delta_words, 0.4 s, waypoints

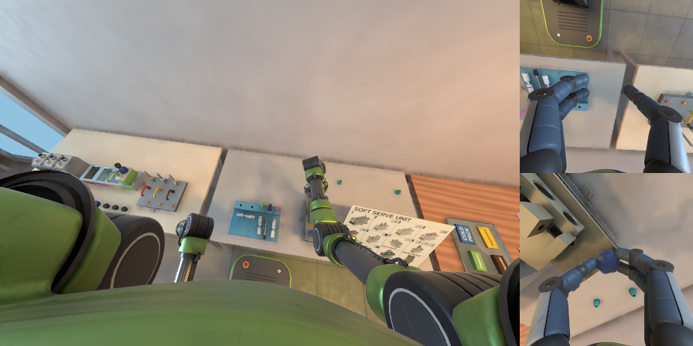R 292 887 385, 0 100 -1, -72 1 70, 23, tips 0 -20 144, 12 20 146, -12 20 146. L -263 784 146, 0 100 0, -99 0 16, 48, tips 0 33 145, 12 -32 146, -12 -32 147. Base. Camera 1022, 0 86 51, 100 0 0

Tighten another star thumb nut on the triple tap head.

R away 1 close 15t500529486i500475490m500475490 L away 1t500500500i500500500m500500500 B500500500
